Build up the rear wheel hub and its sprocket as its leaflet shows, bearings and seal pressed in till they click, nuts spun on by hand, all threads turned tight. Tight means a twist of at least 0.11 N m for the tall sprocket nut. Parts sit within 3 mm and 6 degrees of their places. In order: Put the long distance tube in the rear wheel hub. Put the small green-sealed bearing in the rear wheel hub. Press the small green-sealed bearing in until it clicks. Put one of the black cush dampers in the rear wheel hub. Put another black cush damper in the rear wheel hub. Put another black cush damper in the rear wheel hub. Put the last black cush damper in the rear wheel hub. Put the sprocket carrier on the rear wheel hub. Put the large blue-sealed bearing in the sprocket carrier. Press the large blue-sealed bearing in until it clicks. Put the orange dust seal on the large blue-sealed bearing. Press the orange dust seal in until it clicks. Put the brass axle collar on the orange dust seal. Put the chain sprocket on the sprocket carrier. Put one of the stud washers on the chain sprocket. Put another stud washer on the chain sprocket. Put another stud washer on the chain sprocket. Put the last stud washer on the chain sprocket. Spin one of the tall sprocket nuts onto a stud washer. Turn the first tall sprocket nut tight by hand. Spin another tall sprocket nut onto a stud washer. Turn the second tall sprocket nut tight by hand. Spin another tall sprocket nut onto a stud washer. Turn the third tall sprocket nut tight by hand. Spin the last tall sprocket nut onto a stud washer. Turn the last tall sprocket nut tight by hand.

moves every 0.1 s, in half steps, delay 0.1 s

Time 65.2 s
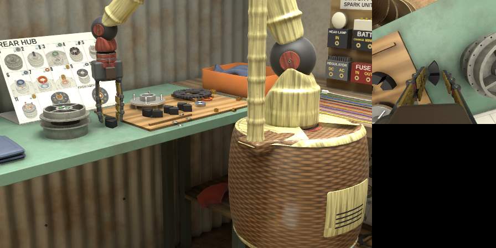C516 R431610658500600500408500461046e508475631

hold
hold
hold
R503498500499500502493
hold
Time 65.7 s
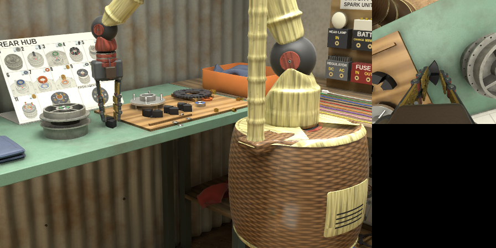C516 R431610658500600500408500461029e508475631

hold
hold
R500466497
R497430497500502500490
R486396491502506501490
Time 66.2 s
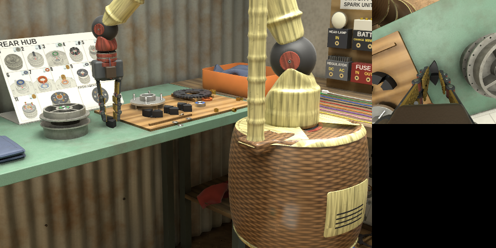C516 R430606658500600500408500461027e511473630

R474388484500510500500
R449396471500510500505
R427416460500512497500
R407450449500512497500
R397476443500512500500
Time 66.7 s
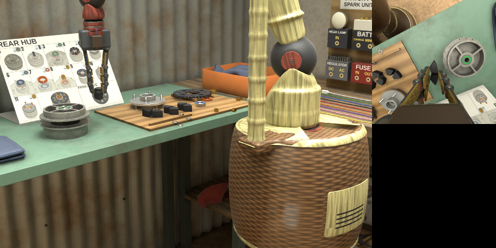C516 R418582651500600500405500470024e508471625

R394496440499510502500
R398500441499510502500
R413512448499508502500
R432522459500506503500
R464528478
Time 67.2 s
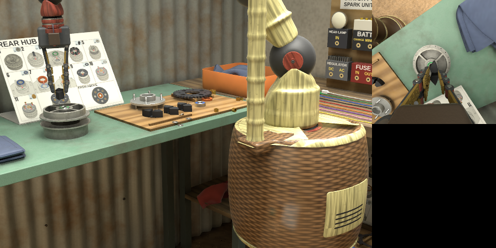C516 R392583637501600500402501478026e490484621

R491524492500500503497
R503514500499500502496
hold
hold
R503498500
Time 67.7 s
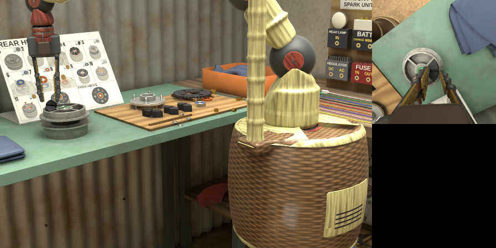C516 R389587636500600500402500479028e488486621

hold
hold
hold
hold
R503494513500500500487
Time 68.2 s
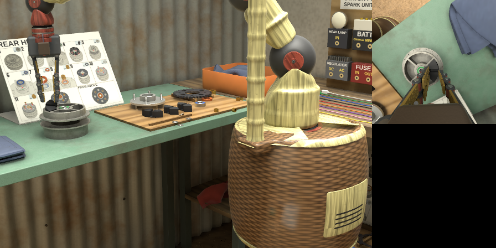C516 R389588636500600500402500479027e488486621

R504494524
R503496521
R504500508
R503504500502500501500
R504506498
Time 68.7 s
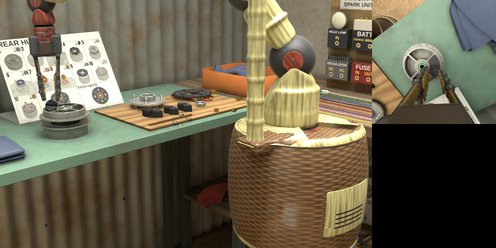C516 R389588639500600500402500479024e488487623

R504508498
R504506501
R504508501
R504510501
R504510501
